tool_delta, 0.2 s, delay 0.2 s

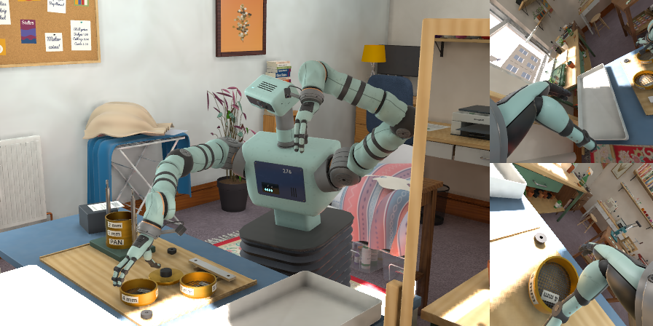R -275 669 1438, 0 100 0, -61 0 -79, 81, tips 12 -31 88, 18 110 89, 3 111 91. L 154 324 1535, 0 100 0, 28 0 96, 81, tips 13 10 103, 18 -89 104, 3 -90 105. Base. Camera 1557, 0 24 97, 100 -1 0

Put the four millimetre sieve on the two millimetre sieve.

R500499503500500500500t500505505i500495504m500495504 L500500500 B500500500
